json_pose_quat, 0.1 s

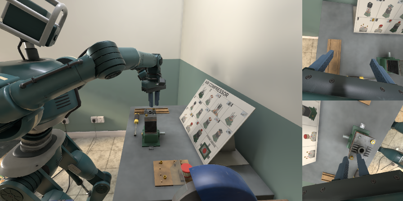R 479 91 196, 0 0 -100, -85 -53 0, 22. L 490 309 212, 49 -9 -87, -18 -98 0, 98. Base. Camera 432 -598 497, 4 92 -38, 100 -5 -1
{"right": {"position": [0.479, 0.091, 0.196], "rotation": [0.002, -0.874, 0.485, 0.002], "gripper": 0.022}, "left": {"position": [0.490, 0.309, 0.212], "rotation": [0.022, 0.962, -0.087, 0.259], "gripper": 0.098}, "base": [0.000, 0.000, 0.000]}

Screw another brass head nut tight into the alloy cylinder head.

{"right": {"position": [0.481, 0.048, 0.200], "rotation": [0.001, -0.920, 0.391, 0.002]}}
